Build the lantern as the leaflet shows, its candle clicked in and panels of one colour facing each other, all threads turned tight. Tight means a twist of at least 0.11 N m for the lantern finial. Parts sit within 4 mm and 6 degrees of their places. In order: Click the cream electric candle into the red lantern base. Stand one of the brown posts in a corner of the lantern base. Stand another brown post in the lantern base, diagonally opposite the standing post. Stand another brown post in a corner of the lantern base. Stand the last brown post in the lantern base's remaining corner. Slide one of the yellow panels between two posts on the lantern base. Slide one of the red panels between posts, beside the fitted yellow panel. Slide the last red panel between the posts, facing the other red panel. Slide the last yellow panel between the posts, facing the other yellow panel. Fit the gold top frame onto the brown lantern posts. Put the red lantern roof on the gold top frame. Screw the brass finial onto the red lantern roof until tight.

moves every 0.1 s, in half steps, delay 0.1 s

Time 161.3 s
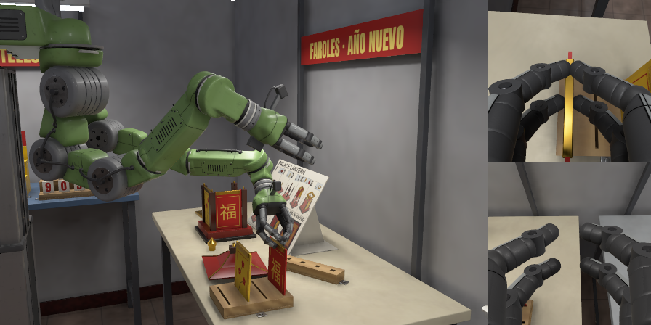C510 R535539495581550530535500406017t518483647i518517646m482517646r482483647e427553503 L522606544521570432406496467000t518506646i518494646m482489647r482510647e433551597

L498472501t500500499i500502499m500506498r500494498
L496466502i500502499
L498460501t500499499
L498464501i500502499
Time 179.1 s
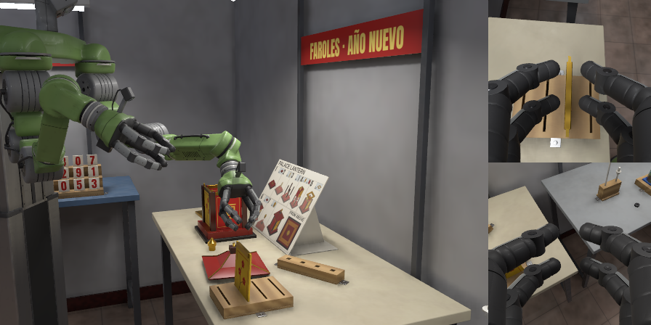C510 R457539485585550486484500401017t518483647i518517646m482517646r482483647e367552546 L498593541520571432406494467018t518517647i518483647m482483647r482517647e422545628

hold
hold
hold
L500518496
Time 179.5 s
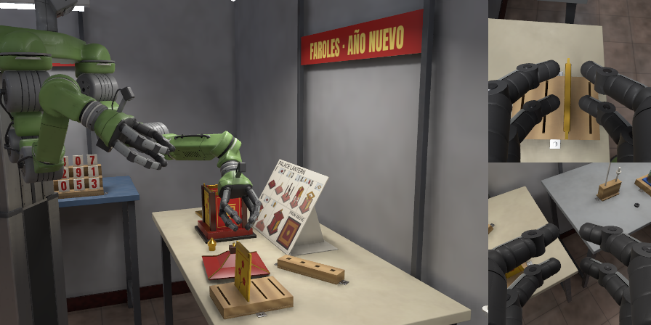C510 R457539485585550486483500401017t518483647i518517646m482517646r482483647e367552546 L498593541519571432406494467018t518517647i518483647m482483647r482517647e422545627

L501538488
L502548486
L505546487
L504540489
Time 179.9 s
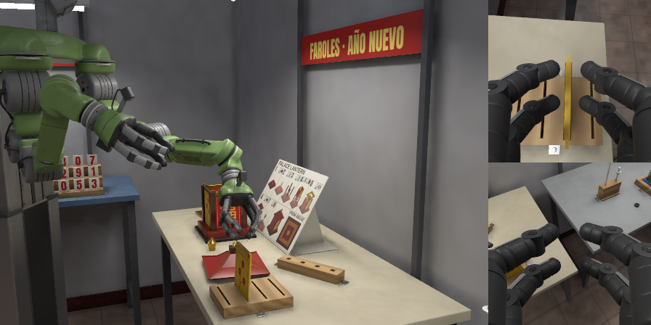C510 R457539485585550486483500401017t518483647i518517646m482517646r482483647e367552546 L499600539519571432406494468018t518517647i518483647m482483647r482517647e424545625

L501526493
L497514499
hold
hold
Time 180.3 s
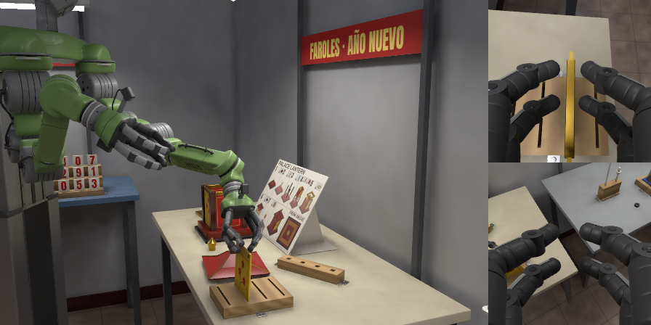C510 R457539485585550486483500401017t518483647i518517646m482517646r482483647e367552546 L500606536519571432406494467018t518517647i518483647m482483647r482517647e426545623

Lt500497500i500503500m500503500r500497500
Lt500495500i500505500m500505500r500494500
L498498501t500495500i500505500m500505500
Lt500495500i500505500m500505500r500494500
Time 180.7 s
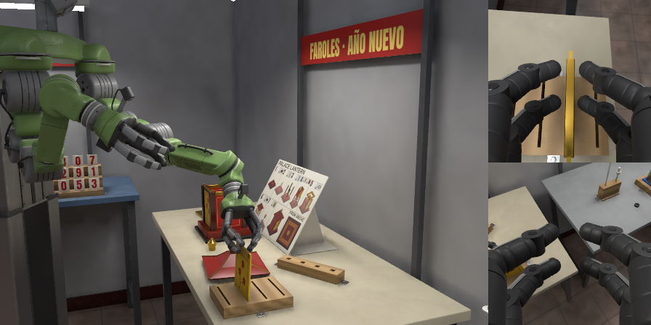C510 R457539485585550486483500401017t518483647i518517646m482517646r482483647e367552546 L500606536519571432406494467013t518515647i518485647m482485647r482515647e426545623

Lt500495500i500505500m500505500r500494500
Lt500495500i500505500m500505500r500499500
Lt500495500i500505500m500501500r500500499
Lt500499500i500501500m500503499r500496499
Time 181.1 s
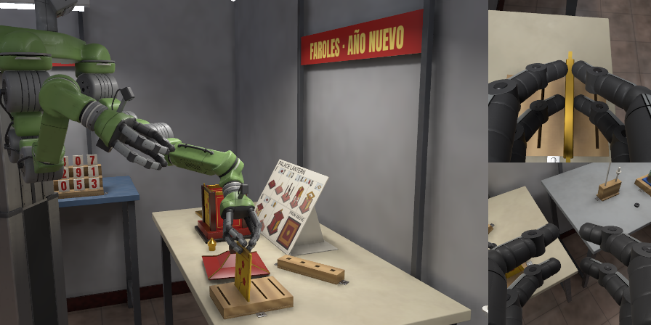C510 R457539485585550486484500401017t518483647i518517646m482517646r482483647e367552546 L500606536519571432406494467001t518508647i518491647m482489647r482511648e426545623

L497496504t500495497i500508496m500511495r500487495
L499490503t500488493i500519489m500521489r500476489
L499482503t500481488i500528482m500531481r500467481
L500470504498500501500t500487493i500520489m500524488r500475487
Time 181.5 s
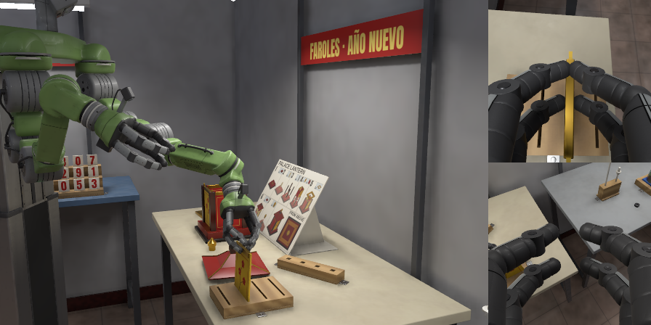C510 R457539485585550486484500401017t518483647i518517646m482517646r482483647e367552546 L500606536519571432406494467000t518505646i518494646m482490647r482510647e426545623

L498466505t500495497i500509495m500514494r500485493
L500462504t500501500i500501500m500506498r500494498
L499466503t500501500i500500499
L499476503
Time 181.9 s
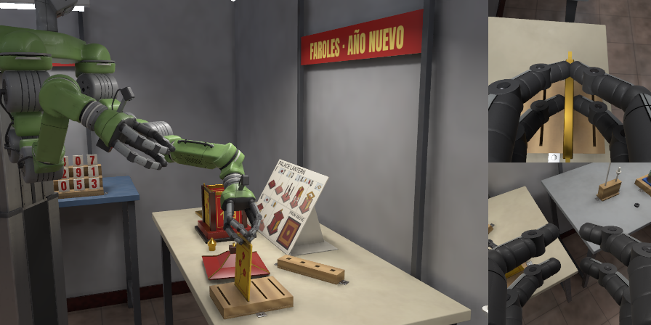C510 R457539485585550486484500401017t518483647i518517646m482517646r482483647e367552546 L500600536519570431406494467000t518506645i518494645m482490647r482510647e425543624

Li500501499
Lt500496498i500506498m500512495r500488495
Lt500488493i500518491m500523488r500476487
Lt500486492i500521489m500526486r500473485
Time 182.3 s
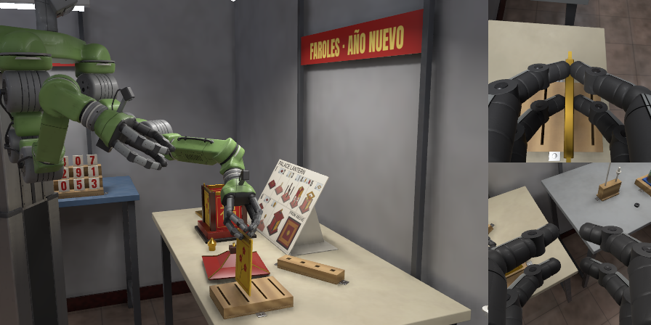C510 R457539485585550486484500401017t518483647i518517646m482517646r482483647e367552546 L500597536519570431406494467000t518507645i518493645m482490647r482510647e425542624

Lt500494497i500510495m500516493r500483492
L497496504t500501501i500499501m500506498r500494498
Lt500502501
L497496504t500501500i500499500
hold
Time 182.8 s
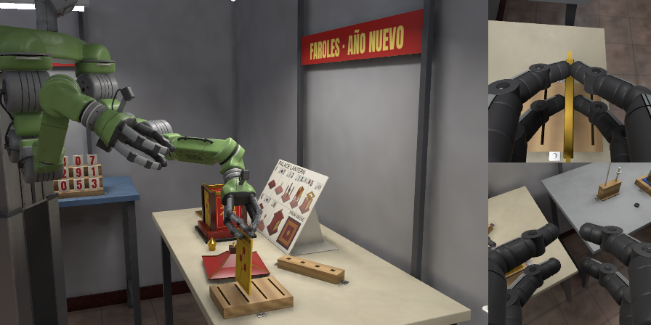C510 R457539485585550486484500401017t518483647i518517646m482517646r482483647e367552546 L500597537519570431406494467000t518507646i518493646m482490647r482510647e425542624

Lt500492496i500511494m500518492r500482492
Lt500484491i500522487m500528484r500471483
Lt500481489i500526483m500533480r500466479
L496488511t500489494i500516491m500524487r500475487
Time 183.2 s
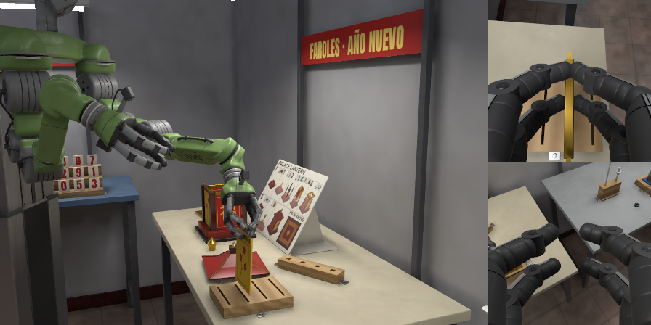C510 R457539485585550486484500401017t518483647i518517646m482517646r482483647e367552546 L500597537519570431406494467000t518506644i518495644m482491647r482509647e425542624

L498468523t500497498i500506497m500514494r500485493
L496456544t500503501i500497502m500506498r500494498
L494454569
L495460588502500499500
